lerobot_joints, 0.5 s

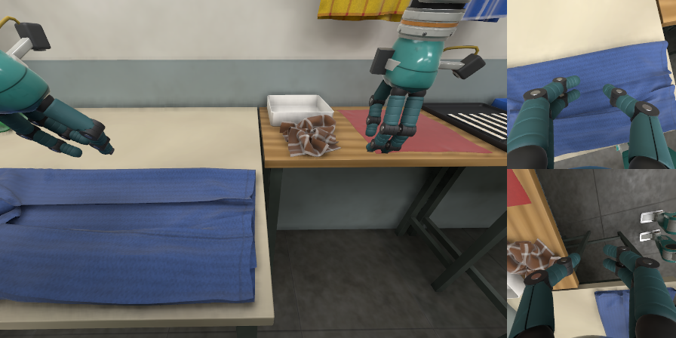R joints 79 56 -73 91 83 -79 -120, 521 -214 897, 10 1 -100, -98 16 -9, 33, tips 0 -26 146, 12 25 147, -12 25 147. L joints 39 64 -32 122 -125 78 -49, 467 246 910, 45 -14 -88, -25 -97 3, 33, tips 0 26 146, 12 -25 147, -12 -25 147. Torso joints 485. Base. Head 0 35. Camera 196 0 1058, 81 0 -58, 0 -100 0
{"right_j1.pos": 78.8, "right_j2.pos": 56.4, "right_j3.pos": -72.6, "right_j4.pos": 90.8, "right_j5.pos": 82.6, "right_j6.pos": -78.7, "right_j7.pos": -119.5, "right_grip.pos": 26, "right_thumb_x.pos": 0.0, "right_thumb_y.pos": -25.5, "right_thumb_z.pos": 145.9, "right_index_x.pos": 11.5, "right_index_y.pos": 24.8, "right_index_z.pos": 146.9, "right_middle_x.pos": -11.5, "right_middle_y.pos": 24.8, "right_middle_z.pos": 146.9, "left_j1.pos": 39.0, "left_j2.pos": 63.8, "left_j3.pos": -32.2, "left_j4.pos": 122.0, "left_j5.pos": -124.7, "left_j6.pos": 78.0, "left_j7.pos": -48.5, "left_grip.pos": 26, "left_thumb_x.pos": 0.0, "left_thumb_y.pos": 25.6, "left_thumb_z.pos": 145.7, "left_index_x.pos": 11.5, "left_index_y.pos": -24.5, "left_index_z.pos": 146.7, "left_middle_x.pos": -11.5, "left_middle_y.pos": -24.7, "left_middle_z.pos": 146.7, "t1.pos": 485.3, "forward.pos": 0.0, "left.pos": 0.0, "turn_left.pos": 0.0, "pan.pos": -0.1, "tilt.pos": 35.5}

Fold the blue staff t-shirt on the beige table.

{"right_j1.pos": 77.8, "right_j2.pos": 56.3, "right_j3.pos": -72.2, "right_j4.pos": 101.2, "right_j5.pos": 81.6, "right_j6.pos": -81.6, "right_j7.pos": -94.3, "right_grip.pos": 26, "right_thumb_x.pos": 0.0, "right_thumb_y.pos": -25.6, "right_thumb_z.pos": 145.9, "right_index_x.pos": 11.5, "right_index_y.pos": 24.4, "right_index_z.pos": 146.7, "right_middle_x.pos": -11.5, "right_middle_y.pos": 24.4, "right_middle_z.pos": 146.7, "left_j1.pos": 50.3, "left_j2.pos": 52.9, "left_j3.pos": -38.5, "left_j4.pos": 113.4, "left_j5.pos": -125.0, "left_j6.pos": 88.7, "left_j7.pos": -42.0, "left_grip.pos": 26, "left_thumb_x.pos": 0.0, "left_thumb_y.pos": 24.8, "left_thumb_z.pos": 145.6, "left_index_x.pos": 11.5, "left_index_y.pos": -24.6, "left_index_z.pos": 146.7, "left_middle_x.pos": -11.5, "left_middle_y.pos": -25.1, "left_middle_z.pos": 146.7, "t1.pos": 485.3, "forward.pos": 0.0, "left.pos": 0.0, "turn_left.pos": 0.0, "pan.pos": -0.1, "tilt.pos": 35.5}
